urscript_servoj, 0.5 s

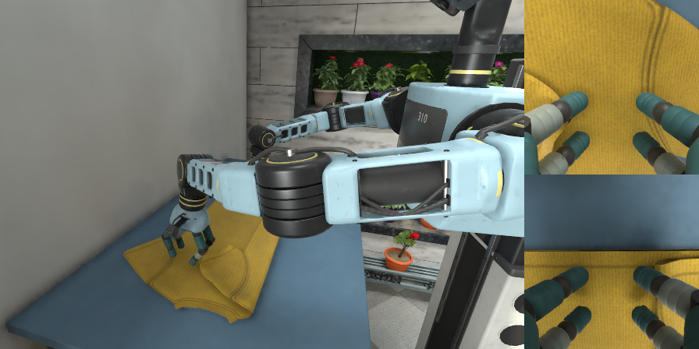R joints 64 59 -77 102 -108 81 50, 480 -277 32, 7 -1 -100, -99 12 -7, 34, tips 18 -25 131, 19 25 131, -19 25 131, -19 -25 131. L joints 81 11 -96 60 -101 71 45, 594 46 36, 17 -2 -98, 98 -12 18, 36, tips 18 26 131, 19 -26 131, -19 -26 131, -19 26 131. Torso joints 655. Base. Camera 341 578 459, 13 -92 -36, -99 -15 2
servoj([1.1131, 1.0298, -1.3424, 1.7810, -1.8880, 1.4110, 0.8663]) # right
rq_move(178) # right
set_thumb([0.018, -0.025, 0.131]) # right
set_index([0.019, 0.025, 0.131]) # right
set_middle([-0.019, 0.025, 0.131]) # right
set_ring([-0.019, -0.025, 0.131]) # right
servoj([1.4144, 0.1972, -1.6829, 1.0555, -1.7632, 1.2404, 0.7804]) # left
rq_move(173) # left
set_thumb([0.018, 0.026, 0.131]) # left
set_index([0.019, -0.026, 0.131]) # left
set_middle([-0.019, -0.026, 0.131]) # left
set_ring([-0.019, 0.026, 0.131]) # left
set_torso([0.655])
set_base([0.000, 0.000, 0.0000])

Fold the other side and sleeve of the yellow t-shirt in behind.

servoj([1.1246, 1.0225, -1.3358, 1.7707, -1.8807, 1.4246, 0.8606]) # right
servoj([1.4243, 0.1985, -1.6808, 1.0604, -1.7680, 1.2390, 0.7848]) # left
rq_move(172) # left
set_index([0.019, -0.027, 0.131]) # left
set_middle([-0.019, -0.026, 0.132]) # left
